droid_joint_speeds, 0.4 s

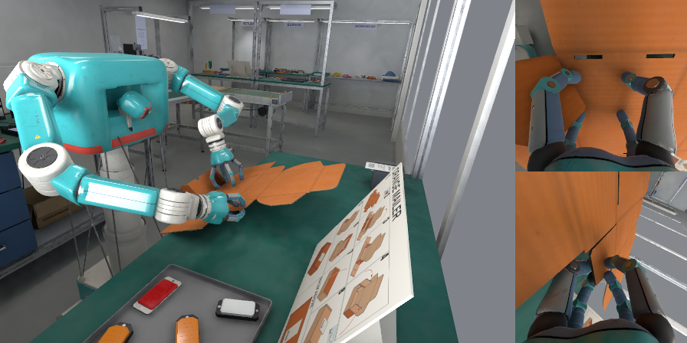R joints 48 38 -43 58 127 -49 -61, 618 -167 67, 33 87 -37, 47 19 86, 15, tips 0 -13 123, 15 0 124, 0 15 124, -12 0 123. L joints 61 30 -70 103 43 -86 -53, 465 78 18, 38 -1 -92, 66 70 26, 76, tips 0 45 123, 45 0 123, 0 -45 123, -45 0 123. Torso joints 414. Base. Camera 933 -836 475, -34 86 -37, 92 39 5

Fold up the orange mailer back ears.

[-0.01, -0.03, 0.03, -0.05, -0.02, -0.04, -0.18, 1.00, 0.000, 0.013, -0.006, -0.020, 0.000, -0.010, 0.000, -0.019, -0.011, 0.018, 0.000, -0.011, 0.03, -0.01, 0.05, -0.10, 0.19, 0.00, -0.12, 0.40, 0.000, 0.000, 0.000, -0.004, 0.000, 0.000, 0.000, 0.000, 0.000, 0.001, 0.000, -0.004, 0.000, 0.000, 0.000, 0.000]
